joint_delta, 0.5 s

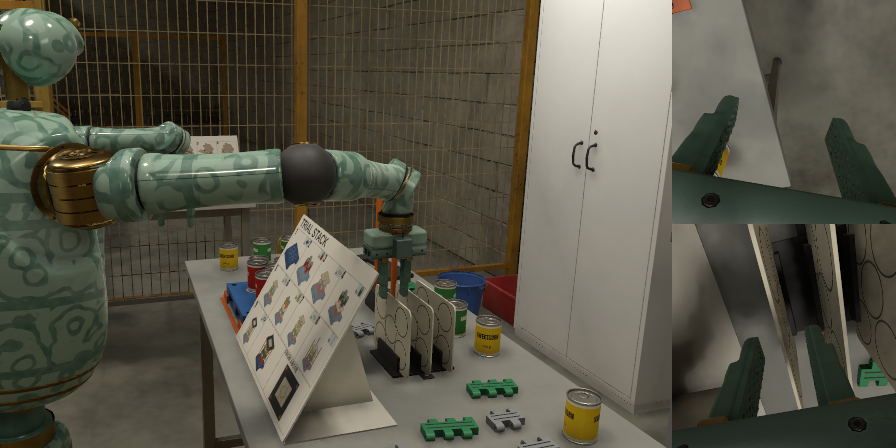R joints 105 49 -112 67 129 -93 162, 564 -409 153, 1 0 -100, 88 -47 1, 32. L joints 93 47 -86 93 124 -111 119, 514 267 179, 1 0 -100, -61 79 0, 66. Torso joints 360. Base. Camera -359 -1138 563, 70 67 -23, 69 -72 1

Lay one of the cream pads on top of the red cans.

R471496503492482530485500 B500500500
